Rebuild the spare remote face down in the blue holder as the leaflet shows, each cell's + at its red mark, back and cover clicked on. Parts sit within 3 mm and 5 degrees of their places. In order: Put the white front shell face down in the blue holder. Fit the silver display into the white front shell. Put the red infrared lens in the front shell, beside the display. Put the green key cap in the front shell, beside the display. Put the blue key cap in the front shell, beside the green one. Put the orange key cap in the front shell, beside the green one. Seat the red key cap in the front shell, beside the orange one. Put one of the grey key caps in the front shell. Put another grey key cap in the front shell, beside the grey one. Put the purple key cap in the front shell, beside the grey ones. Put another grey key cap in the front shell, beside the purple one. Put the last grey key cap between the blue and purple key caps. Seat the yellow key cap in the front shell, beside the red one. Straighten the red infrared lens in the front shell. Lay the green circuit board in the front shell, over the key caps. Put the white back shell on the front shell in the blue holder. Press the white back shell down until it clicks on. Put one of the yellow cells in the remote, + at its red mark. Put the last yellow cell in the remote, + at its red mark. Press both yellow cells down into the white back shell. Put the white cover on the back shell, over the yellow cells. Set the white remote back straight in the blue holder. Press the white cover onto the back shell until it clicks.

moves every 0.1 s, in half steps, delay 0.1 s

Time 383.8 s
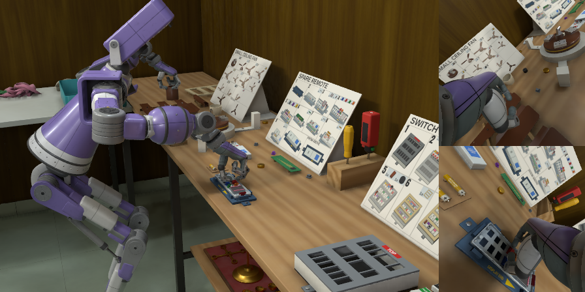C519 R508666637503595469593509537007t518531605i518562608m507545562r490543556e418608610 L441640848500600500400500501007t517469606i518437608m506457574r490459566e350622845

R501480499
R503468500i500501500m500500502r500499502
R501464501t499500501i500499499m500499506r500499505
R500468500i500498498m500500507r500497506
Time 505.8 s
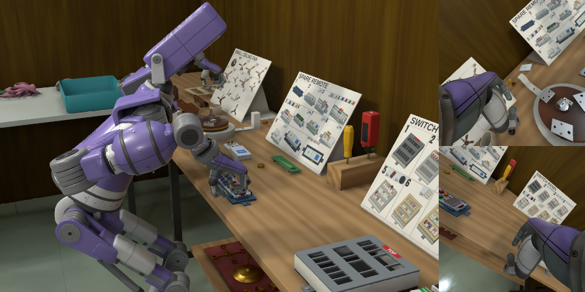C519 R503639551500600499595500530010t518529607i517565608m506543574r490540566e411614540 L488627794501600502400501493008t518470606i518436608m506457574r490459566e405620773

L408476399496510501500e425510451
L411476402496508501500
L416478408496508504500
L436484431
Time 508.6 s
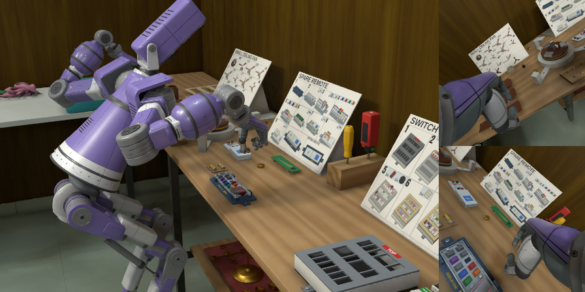C519 R522639639500600499574500567010t518529607i517565608m506543574r490540566e443614591 L397621821501600500409500460008t518470606i518436608m506457574r490459566e332624782

B496541552
B496539549
B497538548
B497537547
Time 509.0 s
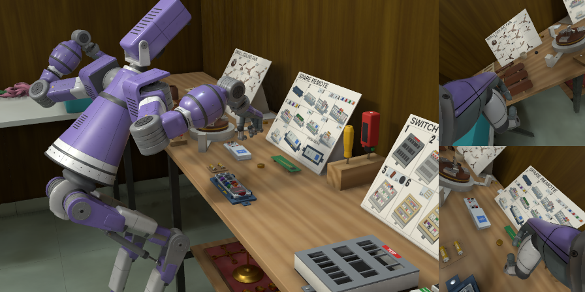C519 R521639670500600499564500577010t518529607i517565608m506543574r490540566e449614611 L370621832501600500415500447008t518470606i518436608m506457574r490459566e311624784

B497535544
B497534542
B498531538
B498528535
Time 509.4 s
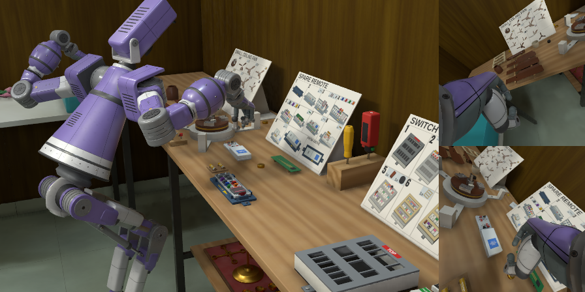C519 R515639696501600499554500584010t518529607i517565608m506543574r490540566e451614628 L346621838501600500422500437008t518470606i518436608m506457574r490459566e294624783

B498525532
B498522528
B499519524
B499516520
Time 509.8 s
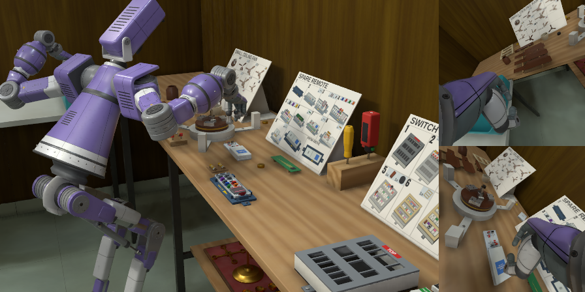C519 R510639713501600500547500588010t518529607i517565608m506543574r490540566e452614640 L330621840501600500428500431008t518470606i518436608m506457574r490459566e282624781

B499512515
B499508511
B500505507
hold
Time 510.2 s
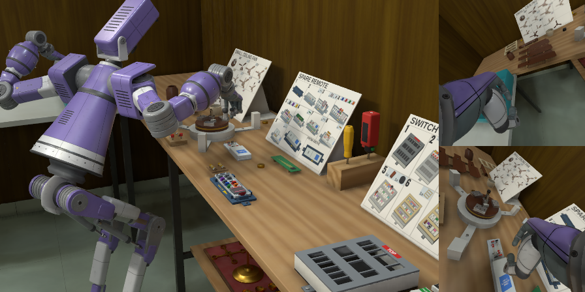C519 R507639720501600500544500590010t518529607i517565608m506543574r490540566e452614645 L323621841501600500431500428008t518470606i518436608m506457574r490459566e277624780

hold
hold
hold
hold
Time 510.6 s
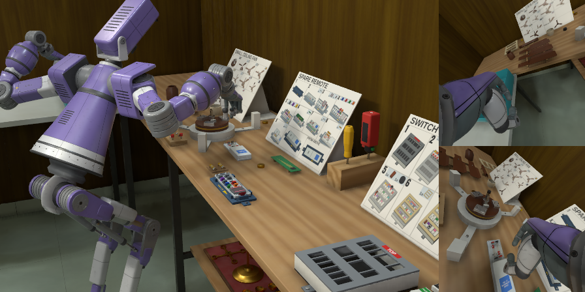C519 R508639720501600500544500590010t518529607i517565608m506543574r490540566e452614645 L323621841501600500431500428008t518470606i518436608m506457574r490459566e277624780

R509500516500502500500
R519500534500504500500
R533502562500506500500
R546502585500510500500e588480539
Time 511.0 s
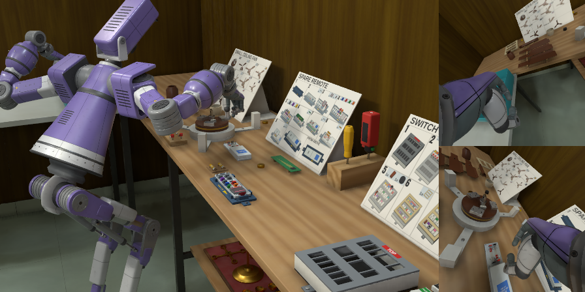C519 R511639726500600500546500589010t518529607i517565608m506543574r490540566e459612648 L323621841501600500431500428008t518470606i518436608m506457574r490459566e277624780

R557502604500512500500e607480558
R562500613500512500500e610480571
R561502614500512500500e604480582
R561500614501514499500e595484590
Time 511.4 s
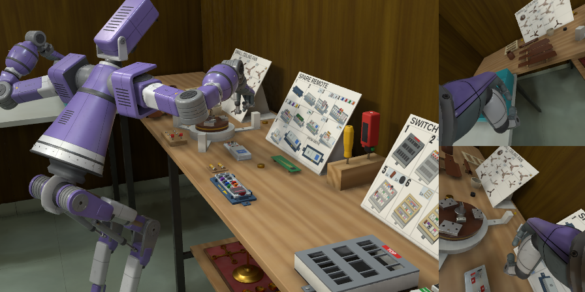C519 R523640748499600499553501585010t518529607i517565608m506543574r490540566e481608662 L323621841500600500431500428008t518470606i518436608m506457574r490459566e277624780

R562502616500514497500
R562502613500512497500
R564502614501512499500
R562502613501514499500
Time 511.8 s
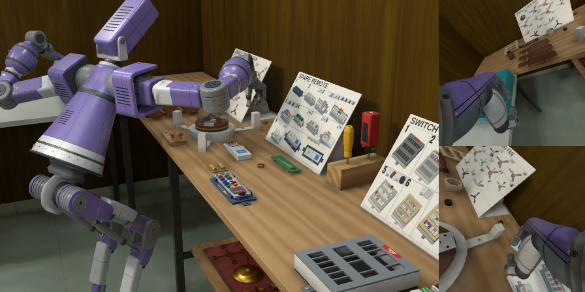C519 R537640772499600499560501580010t518529607i517565608m506543574r490540566e498605683 L323621841501600500431500428008t518470606i518436608m506457574r490459566e277624780

R558500608500512497500
R553500597500512497500e533490604
R542500575
R530498549501506499500
